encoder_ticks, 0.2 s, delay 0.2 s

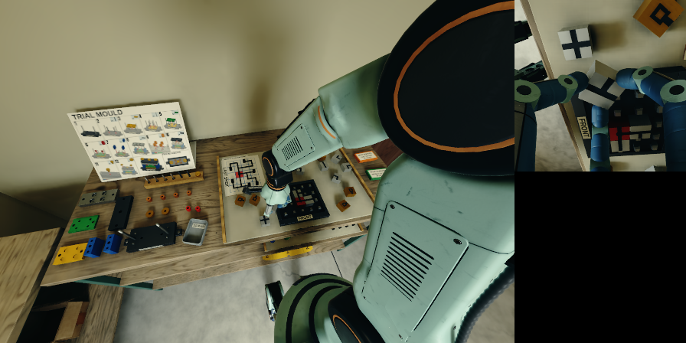R joints -15 11 135 -3 28 54, 311 91 93, 0 1 -100, 81 -59 -1, 33, tips 0 -21 146, 23 13 147, -22 13 147. Torso joints 290. Base. Camera 44 197 682, 58 -11 -80, -18 -98 0
1873,2170,3581,2017,2363,2658,33,0,-21,146,23,13,147,-22,13,147,290,0,0,2048

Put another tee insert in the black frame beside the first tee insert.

1971,2174,3575,2038,2363,2894,18,0,-18,144,9,10,142,-7,10,141,290,0,0,2048
